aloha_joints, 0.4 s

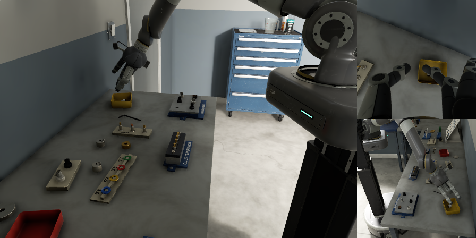R joints 54 62 -15 68 45 57 -25, 528 -612 119, 54 -1 -84, -1 -100 1, 29, tips 0 -27 175, 30 122 159, 0 25 178, -30 122 159. Torso joints 883. Camera 508 483 483, -19 -88 -44, -98 21 2
[0.939, 1.085, -0.266, 1.191, 0.784, 0.989, -0.434, 0.19, 0.000, -0.027, 0.175, 0.030, 0.122, 0.159, 0.000, 0.025, 0.178, -0.030, 0.122, 0.159, 0.883]

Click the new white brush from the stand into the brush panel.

[0.848, 0.959, -0.203, 1.418, 0.786, 0.912, -0.525, 0.19, 0.000, -0.028, 0.175, 0.030, 0.125, 0.157, 0.000, 0.025, 0.178, -0.030, 0.125, 0.157, 0.883]
